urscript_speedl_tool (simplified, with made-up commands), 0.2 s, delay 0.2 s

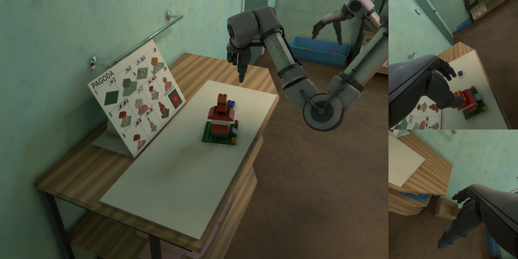R 582 591 1480, 5 100 8, -78 -1 63, 96, tips 15 -12 123, 26 105 124, 5 106 125, -16 106 122, -40 102 103. L 158 542 1056, -2 100 1, -15 0 -99, 52, tips 15 -13 124, 23 -80 125, 5 -80 125, -11 -40 66, -27 -38 59. Base. Camera 1583, 0 59 81, 100 0 0

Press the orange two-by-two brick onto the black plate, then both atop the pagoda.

right: speedl(in_tool([0.000, 0.000, 0.000, 0.00, 0.00, 0.00]), a=5)
right: rq_move(0)
right: set_thumb([0.000, 0.000, 0.000])
right: set_index([0.000, 0.000, 0.000])
right: set_middle([0.000, 0.000, 0.000])
right: set_ring([0.000, 0.000, 0.000])
right: set_little([0.000, 0.000, 0.000])
left: speedl(in_tool([0.000, 0.000, 0.000, 0.00, 0.00, 0.00]), a=5)
left: rq_move(116)
left: set_thumb([0.000, 0.000, 0.000])
left: set_index([0.000, 0.000, 0.000])
left: set_middle([0.000, 0.000, 0.000])
left: set_ring([0.000, 0.000, 0.000])
left: set_little([0.000, 0.000, 0.000])
set_base([0.000, 0.000, 0.00])
